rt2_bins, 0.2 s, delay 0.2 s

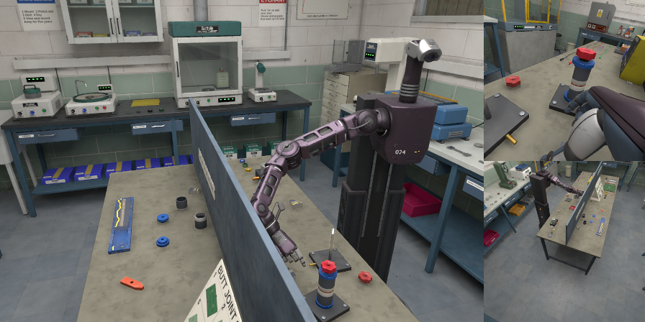R 380 -454 83, -19 45 -87, 92 40 1, 46, tips 13 -1 105, 13 79 106, 5 37 62, -8 33 56, -18 32 50. Base. Camera 1255 -654 812, -92 2 -40, 3 100 -1

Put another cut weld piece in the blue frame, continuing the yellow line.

0 128 127 121 127 128 127 111 128 128 128 128 128 128 128 128 128 128 128 128 128 128 128 128 128 128
